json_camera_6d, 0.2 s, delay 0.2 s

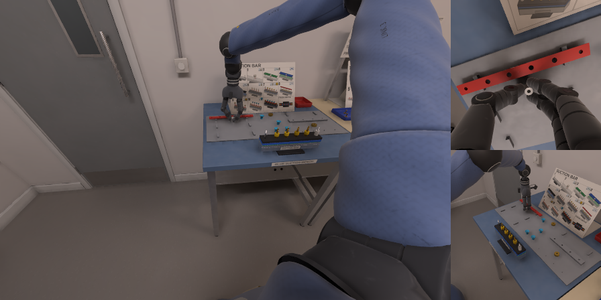R 39 -188 867, 1 78 63, 96 16 -21, 1, tips 0 -12 176, 15 11 178, -15 12 178. Base. Camera 428, 0 -78 -63
{"arm": {"position": [0.039, -0.188, 0.867], "rotation": [0.268, -0.610, 0.746, 0.963, 0.164, -0.212], "gripper": 0.001, "thumb": [0.000, -0.012, 0.176], "index": [0.015, 0.011, 0.178], "middle": [-0.015, 0.012, 0.178]}, "base": [0.000, 0.000, 0.000]}

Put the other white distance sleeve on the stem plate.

{"arm": {"position": [0.053, -0.195, 0.827], "rotation": [0.384, -0.584, 0.715, 0.923, 0.237, -0.302], "gripper": 0.000, "thumb": [0.000, -0.008, 0.175], "index": [0.015, 0.009, 0.177], "middle": [-0.015, 0.008, 0.177]}, "base": [0.000, 0.000, 0.000]}
